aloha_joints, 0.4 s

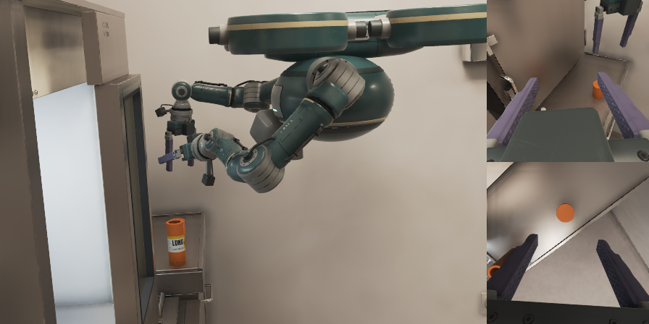R joints 57 55 -41 69 60 -96 -135, 397 -418 242, 9 -8 -99, -68 -73 0, 80. L joints 45 12 -69 99 19 -32 28, 389 -166 306, 50 -82 -27, -85 -52 0, 80. Torso joints 793. Camera 282 1620 605, -4 -98 -18, -100 5 -5
[0.777, 0.217, -1.208, 1.735, 0.329, -0.556, 0.495, 1.00, 0.993, 0.964, -0.719, 1.197, 1.048, -1.684, -2.359, 1.00, 0.793]

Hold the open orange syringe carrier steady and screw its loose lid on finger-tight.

[0.797, 0.219, -1.209, 1.753, 0.337, -0.578, 0.507, 1.00, 1.089, 0.967, -0.708, 1.206, 1.050, -1.794, -2.366, 1.00, 0.754]
